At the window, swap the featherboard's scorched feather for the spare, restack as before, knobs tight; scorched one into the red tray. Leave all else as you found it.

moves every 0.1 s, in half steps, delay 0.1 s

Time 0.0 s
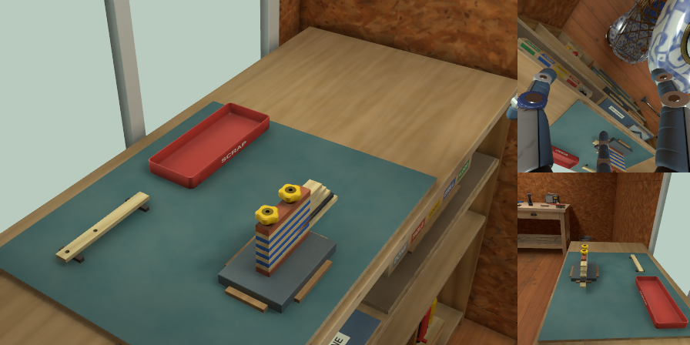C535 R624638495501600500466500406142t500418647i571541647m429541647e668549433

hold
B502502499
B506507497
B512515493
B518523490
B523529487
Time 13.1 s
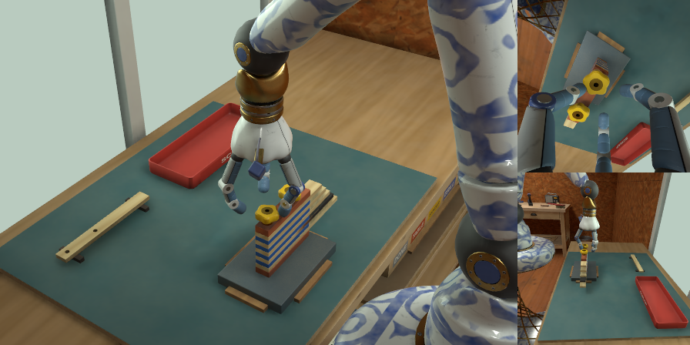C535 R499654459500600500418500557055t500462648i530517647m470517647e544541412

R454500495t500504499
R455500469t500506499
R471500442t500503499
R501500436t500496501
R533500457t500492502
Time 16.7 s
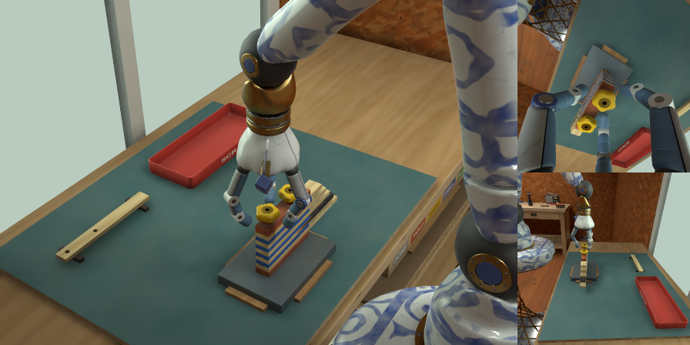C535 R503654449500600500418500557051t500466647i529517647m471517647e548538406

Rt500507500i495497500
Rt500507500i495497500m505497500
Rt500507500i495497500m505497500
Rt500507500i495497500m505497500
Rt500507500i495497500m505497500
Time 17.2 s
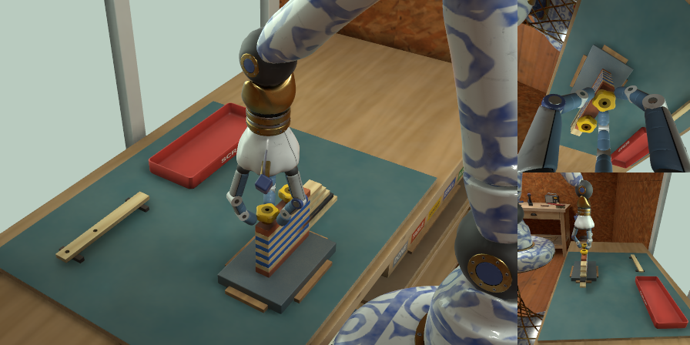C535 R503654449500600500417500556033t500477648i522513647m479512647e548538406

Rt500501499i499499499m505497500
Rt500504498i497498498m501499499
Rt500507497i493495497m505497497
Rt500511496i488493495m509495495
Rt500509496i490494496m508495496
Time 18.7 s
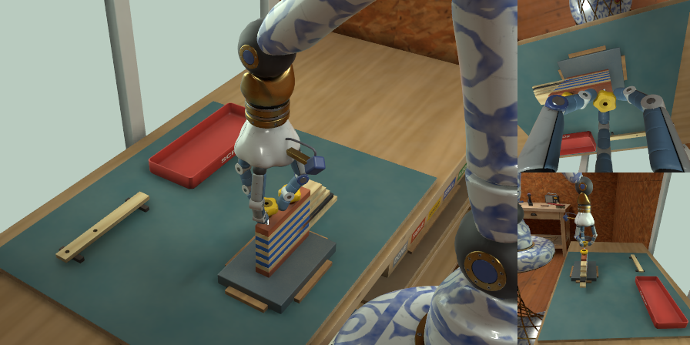C535 R503650449500600501403501477029t500480647i521513647m481512646e551538406

hold
Ri490493496
hold
R493500504500506500500
R478496512500520500500
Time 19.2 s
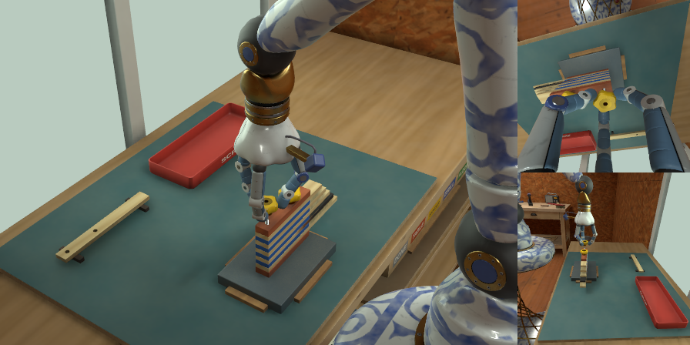C535 R502650450500600501402501479029t500480647i521513647m481512647e550538406

R458492524500528500500
R438490535500530500500
R424492543500530500500
R416498547499530502500
R423512545499530502500i489493495m509494495
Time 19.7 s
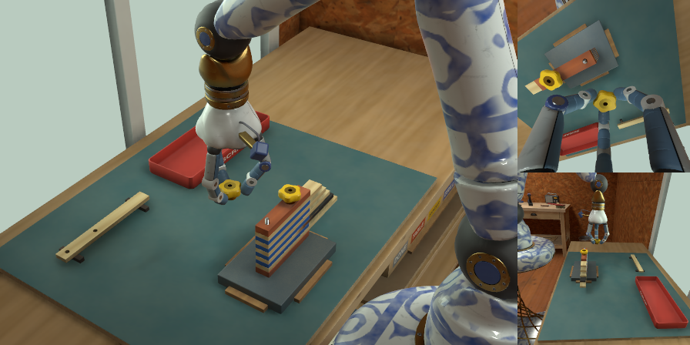C535 R485648459501600500400501507029t500480647i521513647m481512647e538544414

R436532536502528501500t500509496i488492495m511494495
R453556526501528502500t500510496i487492494m512493495
R470578517501530502500m511494495
R487592509501530502500
R497598503501530502500e456538515
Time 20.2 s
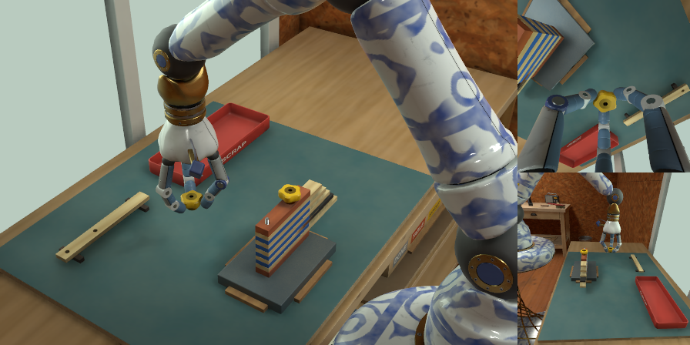C535 R473665466501600500406501535029t500480647i521513647m481512646e524555423

R500590500502530501500
R500574500502530501500
R502554499499524502500
R502534499499514502500
R502518501502506501500t500509496i489493495m509494495
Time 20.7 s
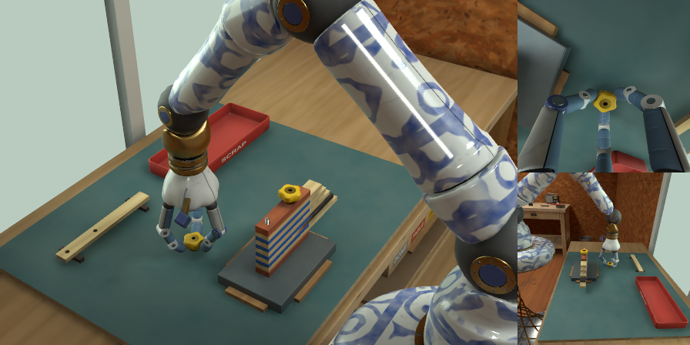C535 R473683466501600500417500556029t500480647i521513647m481512646e515563426

Rt500507497i491494496m508495497
hold
Ri490494496
Rt500508497m509495496
Rt500504498i495497498m504497498
R500500500t500499500i500499500m501500500
Ri501500500m499500500
Rt500498500i501501500m499501500
R500492500t500498500i502501500m498501500
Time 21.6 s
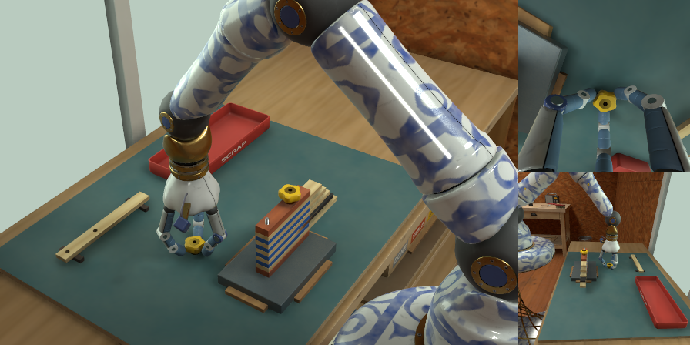C535 R473684466501600501417500556032t500478647i523513647m480512647e515563426

R500480500t500497500i502502500m497502500
R500458500t500491500i507504500m493504500
R500436500t500487500i511506500m488506500
R500418500500504500500t500483499i514508499m485508500
R500408500498510499500i510505499m489506500
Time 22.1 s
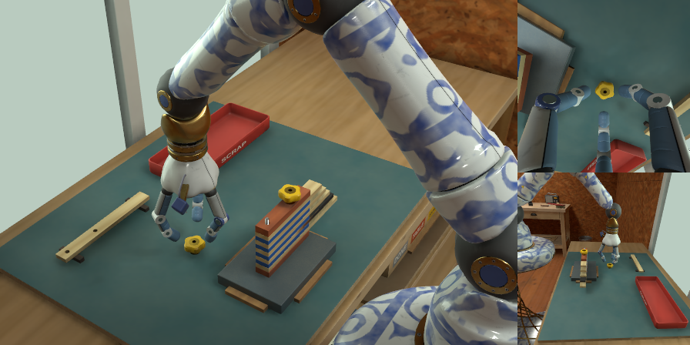C535 R473673466500600501417500557052t500467647i530518647m471517647e518559423

R500402500498522499500i505502500
R500402500500538500500i501500500
R511410499500548500500
R524428496500552500500
R543452495498552499500
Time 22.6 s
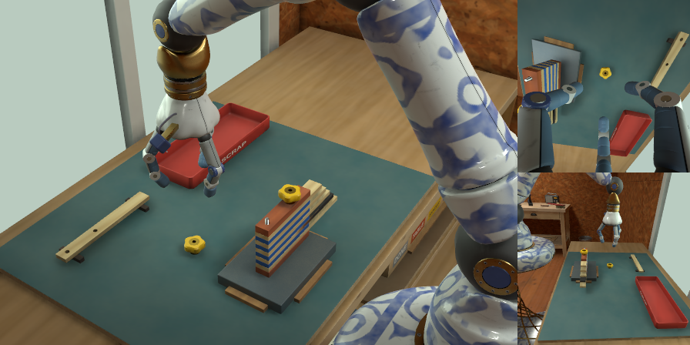C535 R476645465500600501444499583070t500457646i537521647m463521647e529548414

R564476495498550499500
R583494494501550498500
R593504493501552498500
R596508491500552500500
R594508491498550499500
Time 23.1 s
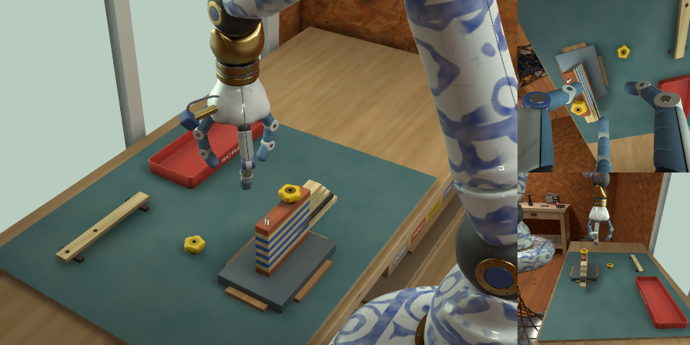C535 R498643464500600501490499600070t500457646i537521647m463521647e542540407

R579506491498550499500
R557506495501550498500
R534504497501538498500
R513500499501518498500
hold
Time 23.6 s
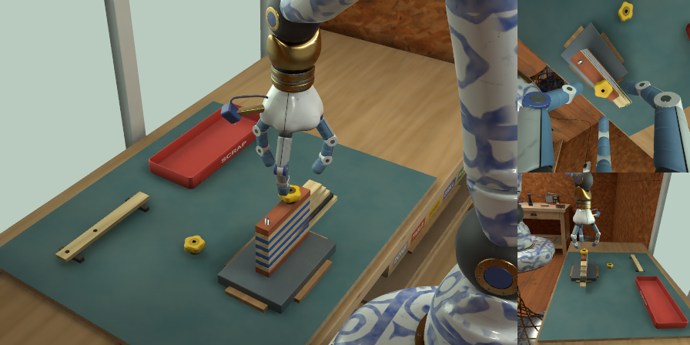C535 R512645462500600501527499596070t500457646i537521647m463521647e549538404

hold
R500512500t500502500i497499500m503499500
R500526500t500508500i493496500m507496500
R500536500t500512500i489494500m511494500
R501538498t500512500i489494500m511494500
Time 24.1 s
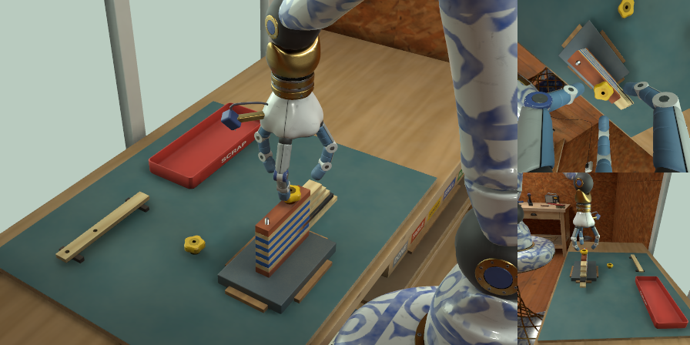C535 R512648462501600501527499596062t500461646i534520647m466520647e547539405

R501532498t500512500i489494500m511494500
R500520500499500502500t500512500i489494500m511493500
R500510500i492495500m507495500
Rt500503499i494496498m506496498
Rt500506497i491495495m509495495
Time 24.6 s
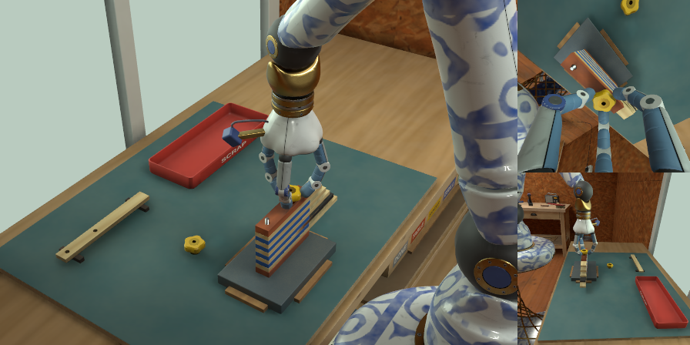C535 R512654462500600500527499596031t500477647i520512647m480512647e544540408

R500502500500494500500t500510495i486492492m514492492
R500500500500454500500i487492493m513493493
R500498500500412500500t500509496
R500498500501394498500m513494494
R500498500501392498500
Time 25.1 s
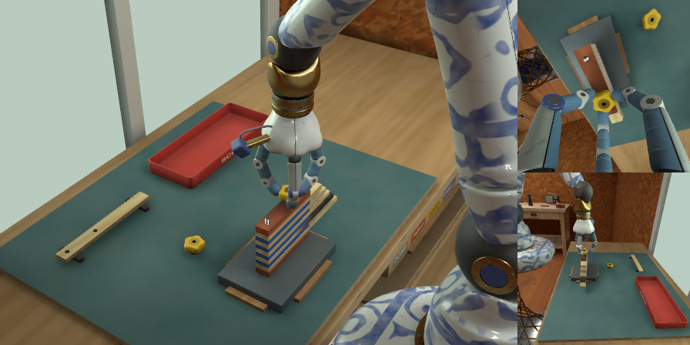C535 R512655462500600500482500598029t500478646i519512646m480511646e545540409

R502498501500392500500i489492494
R502498501500400500500
R500498500500438500500
hold
hold
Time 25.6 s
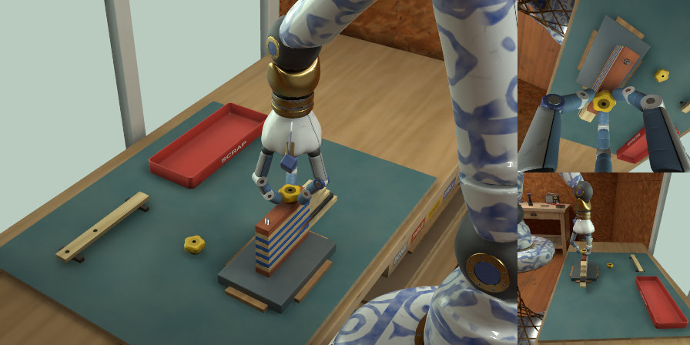C535 R512655462500600500417500556029t500478646i520511646m480511646e547540410

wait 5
R502496501t500504498i494496497m507497497
Rt500501500i499500500m501500500
R500496500t500499500i501500500m499500500
R499496502t500498500i501501500m498501500
R497496520t500498500i501501500
R491498539t500498500i502501500m498501500
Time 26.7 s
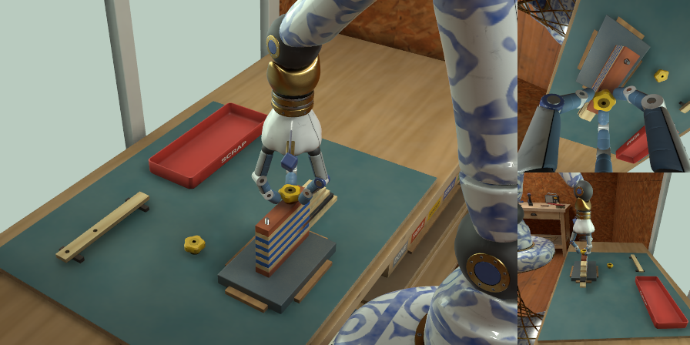C535 R512654463500600500418500557034t500475646i522512646m479512646e546540411

R482498549t500493499i507504499m492505500
R472500548t500495499i507504500
R456500525500500500500t500496498
R447500498t500499499
R455500467
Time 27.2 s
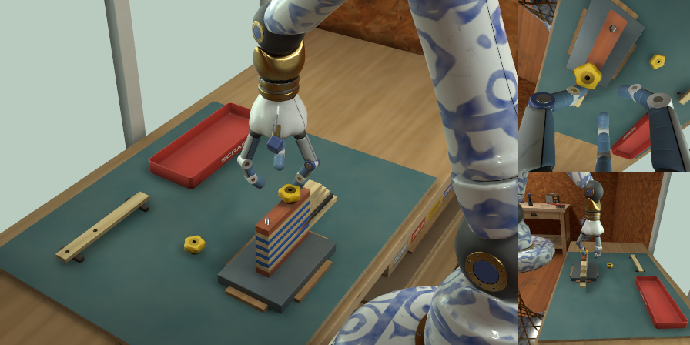C535 R505654473501600500417501556054t500461646i529516646m471516646e540544417

R465500438t500502500
R501498436
R533500457t500493503
R549500489t500492503
R551500516t500493502
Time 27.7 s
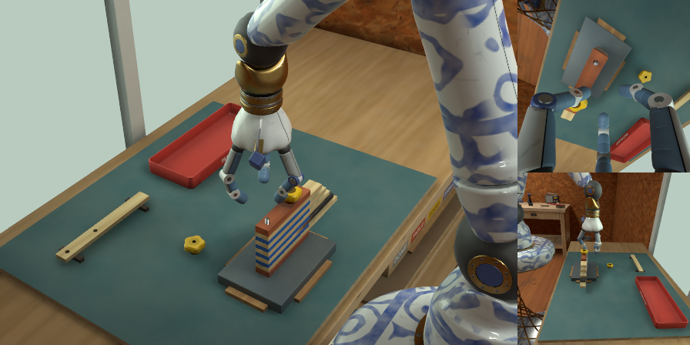C535 R504654462500600500417500556050t500467646i529517646m471517646e544541411

R538502542t500496501
R514502556
R483500545t500501500
R462500525t500503500
R452500495t500505499
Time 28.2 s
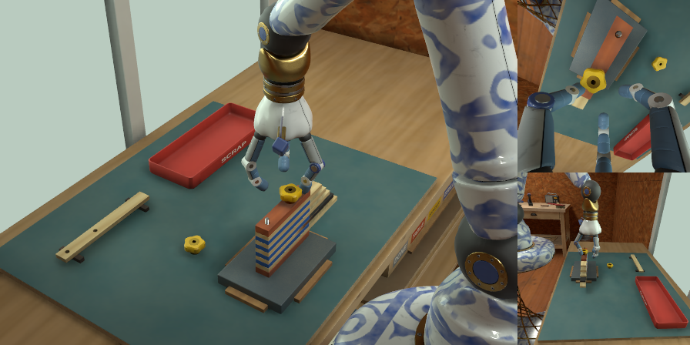C535 R507654472501600500418501557056t500460648i529517646m471517646e541544417

R451500466t500507499
R465500438t500507499
R498500433t500497501
R532500459t500494501
R549500487t500495501
